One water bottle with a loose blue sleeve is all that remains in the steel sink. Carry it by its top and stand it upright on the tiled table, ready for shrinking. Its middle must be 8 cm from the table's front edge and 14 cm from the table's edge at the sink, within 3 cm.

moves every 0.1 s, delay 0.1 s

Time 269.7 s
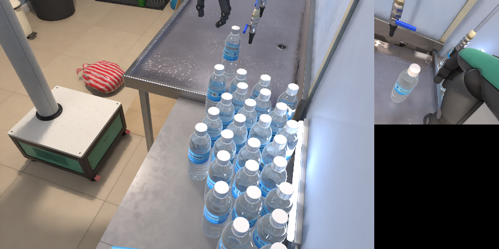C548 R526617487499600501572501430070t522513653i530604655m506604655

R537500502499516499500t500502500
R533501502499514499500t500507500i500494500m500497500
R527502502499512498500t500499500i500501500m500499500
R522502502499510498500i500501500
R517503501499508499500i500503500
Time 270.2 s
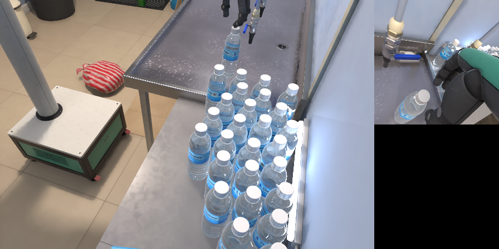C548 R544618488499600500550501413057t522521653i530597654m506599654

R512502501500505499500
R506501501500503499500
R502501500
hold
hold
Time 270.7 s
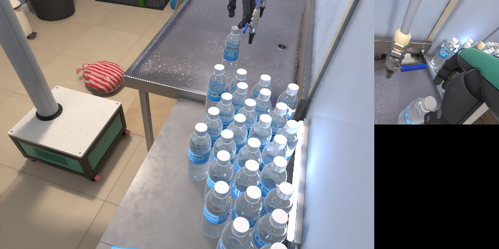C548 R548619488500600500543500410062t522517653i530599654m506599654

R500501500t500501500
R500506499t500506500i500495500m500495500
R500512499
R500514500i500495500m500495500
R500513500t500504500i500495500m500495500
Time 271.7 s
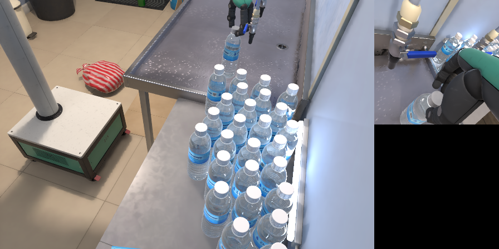C548 R548628488500600500543500410040t522526653i530587654m506587654

Rt499504500i500495500m500495500
Rt500504500i500495500m500495500
Rt500505500i500495500m500495500
Rt500505500i500495500m500495500
Rt500505500i500495500m500495500
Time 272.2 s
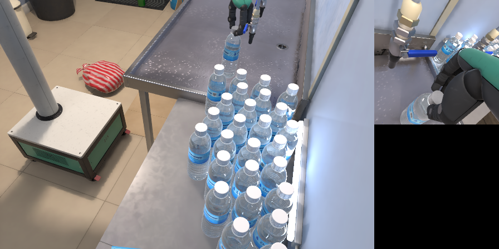C548 R548628488500600500543500410027t521532653i530580655m506579654

Rt500501500i500499500m499500500
R500500500t501513496i500492497m500497498
Rt502526491i500484494m500493496
Rt503534487i499478491m501489495
Rt503532488i499479492
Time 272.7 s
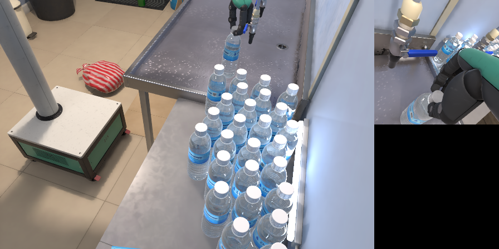C548 R548628488500600500543500410021t522536652i530577654m505578654

Rt503532489i499478492m501489496
hold
hold
hold
hold
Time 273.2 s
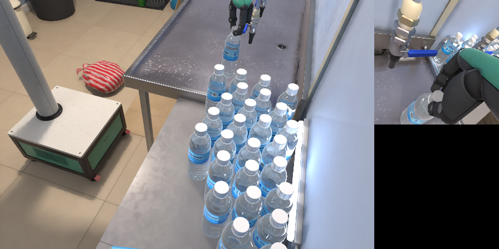C548 R548628488500600500543500410020t522537653i530576654m505577654

R500499500
hold
hold
R500495500
R500490500
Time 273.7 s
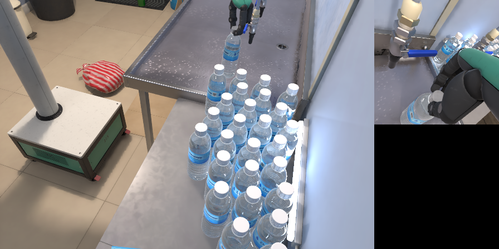C548 R548628488500600500543500410020t522537653i530577654m505578654

R500484500
R500481499
R500479499
R500480500
R500485500
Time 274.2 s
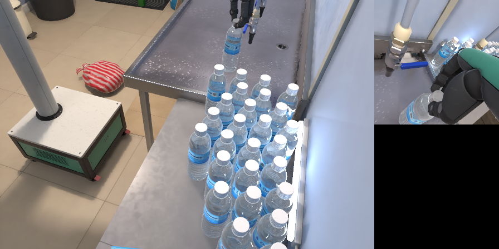C548 R548619488500600500543500410020t522537653i530577654m505578654

R500489500
hold
hold
hold
hold
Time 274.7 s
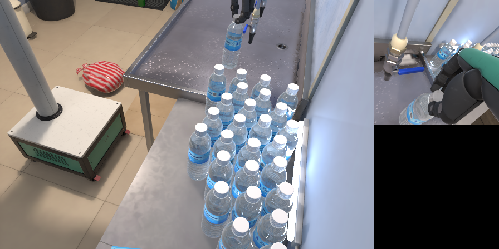C548 R548616488500600500543500410020t522537653i530577654m505578654

R493497498
R485496496m501488495
R476497491
R469496486
R461496479
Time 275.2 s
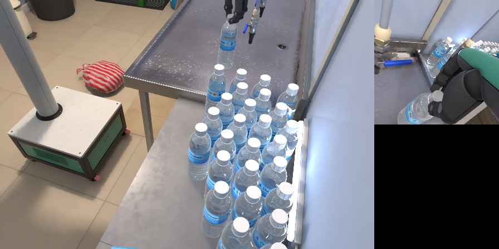C548 R540615485501600500543500410020t522537653i530577654m505578654

R457495473
R457495467
R459495463
R462496459
R466496456
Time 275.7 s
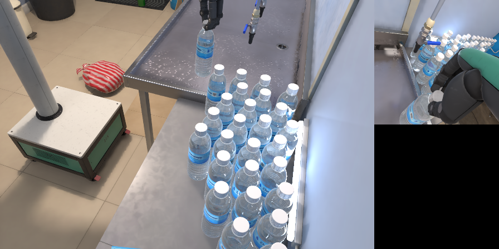C548 R518613468501600500543500410020t522537653i530577654m505578654

R470497453
R473498451
R478499449
R483501448
R488503449
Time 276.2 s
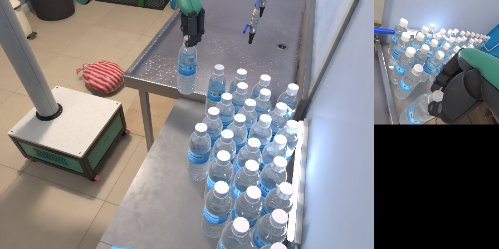C548 R503613441500600500543500410020t522537653i530577654m505578654

R493505451
R498509457499500500500
R502513463
R504517473
R505520483
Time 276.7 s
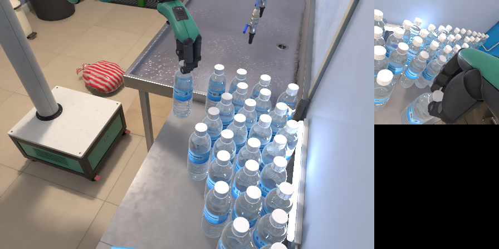C548 R501619417499600501543501410020t522537653i530577654m505578654

R504519491
R502516497
R501512500
R500508501
R500503501
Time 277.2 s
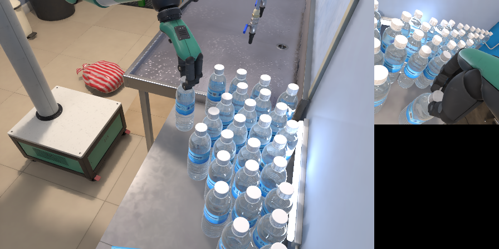C548 R502629413499600500543500410020t522537653i530577654m505578654

hold
hold
hold
R500500500t501516495i499489496m501493497
Rt501500500i500499500m500499500
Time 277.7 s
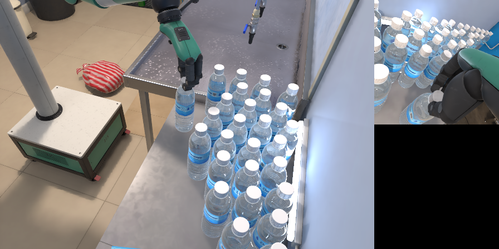C548 R502630413500600500543500410020t522537653i530577654m505578654

R500499500t500499500i500501500m500501500
Rt500499500i500502500m500502500
Ri500502500m500503500
Rt500499500i500502500m500503500
Rt500493500i500509500m500509500
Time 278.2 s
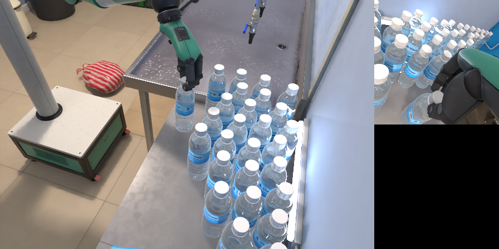C548 R502630413500600500543500410026t521534653i530579655m505580655

R500499500t500486500i500514500m500513500
R500495500t500479499i500517500m500516500
R500490501t500481500i500517500m500517500
R498482502t500488500i500514500m500513500
R496474503
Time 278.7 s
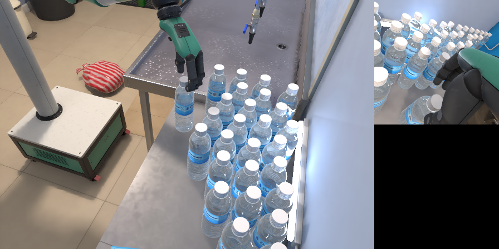C548 R502626414500600500543500410070t521511653i530601655m505601655

R492468505t500499500
R488466509
R486470511t500501500
R486477511
R488484509
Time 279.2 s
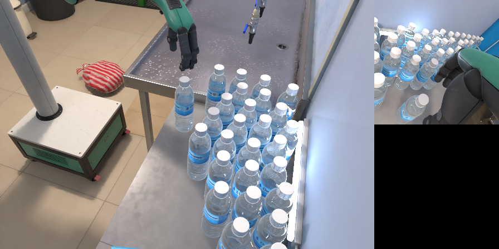C548 R496609418500600499543499410077t521509653i530607655m505606655

R492491507
R496496503
hold
R500500500
hold
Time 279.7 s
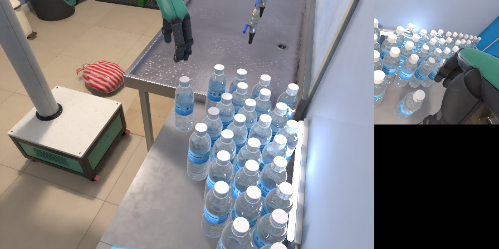C548 R493606420500600500543500410077t521509653i530607655m505606655

hold
hold
hold
hold
hold
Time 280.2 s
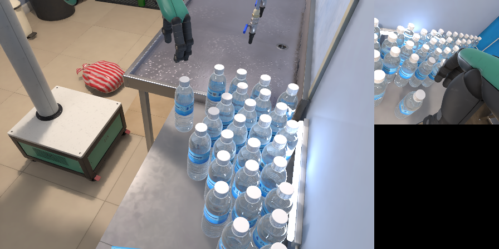C548 R493606420500600500543500410077t521509653i530607655m505606655

hold
hold
hold
hold
hold
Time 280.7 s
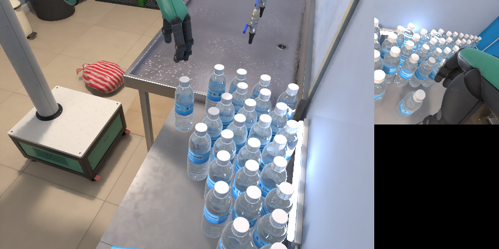C548 R493606420500600500543500410077t521509653i530607655m505606655

done
